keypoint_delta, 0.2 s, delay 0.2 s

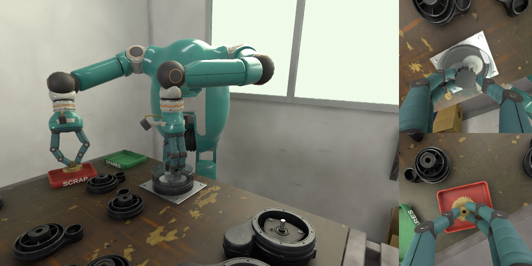R -385 270 650, 15 94 -29, -89 0 -46, 7, tips 0 -18 145, 12 8 146, -12 6 146. L -70 252 593, 0 100 0, -39 0 92, 34, tips 0 28 145, 12 -25 147, -12 -23 146. Base. Camera 325, 0 27 96, 100 -1 0

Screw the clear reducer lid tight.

R500522500494500497507500504t500508497i500494497m500495498 L515456496488503510507498474t500509500i500490500m500488500
